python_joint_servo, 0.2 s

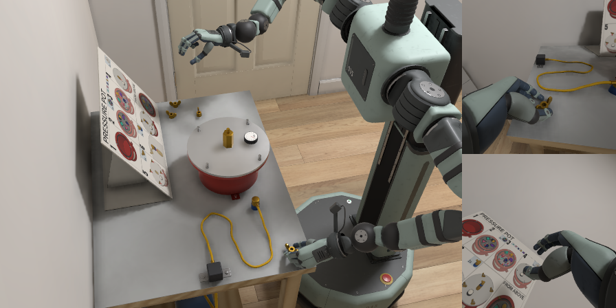R joints 113 75 36 125 -39 28 -97, 552 -250 257, 77 29 -57, 58 4 81, 35, tips 13 15 105, 20 63 105, 5 63 106, -8 34 55. L joints 105 95 16 123 -23 15 -56, 379 312 15, 34 -63 -70, -88 -47 0, 11, tips 13 -23 105, 13 -57 106, 5 -36 62, -8 -34 56. Torso joints 713. Base. Camera 677 952 1101, -14 -67 -73, -98 21 0
right.servo_j([1.972, 1.306, 0.632, 2.177, -0.677, 0.489, -1.694])
right.gripper.move(0.035)
right.move_thumb(0.013, 0.015, 0.105)
right.move_index(0.020, 0.063, 0.105)
right.move_middle(0.005, 0.063, 0.106)
right.move_ring(-0.008, 0.034, 0.055)
left.servo_j([1.830, 1.655, 0.282, 2.144, -0.399, 0.258, -0.972])
left.gripper.move(0.011)
left.move_thumb(0.013, -0.023, 0.105)
left.move_index(0.013, -0.057, 0.106)
left.move_middle(0.005, -0.036, 0.062)
left.move_ring(-0.008, -0.034, 0.056)
torso.move(0.713)
base.move(0.000, 0.000, 0.000)

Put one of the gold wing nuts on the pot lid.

right.servo_j([1.973, 1.308, 0.632, 2.179, -0.677, 0.488, -1.696])
right.gripper.move(0.036)
left.servo_j([1.830, 1.626, 0.250, 2.135, -0.441, 0.260, -0.966])
left.gripper.move(0.004)
left.move_thumb(0.012, -0.027, 0.105)
left.move_index(0.013, -0.049, 0.106)
left.move_middle(0.005, -0.037, 0.063)
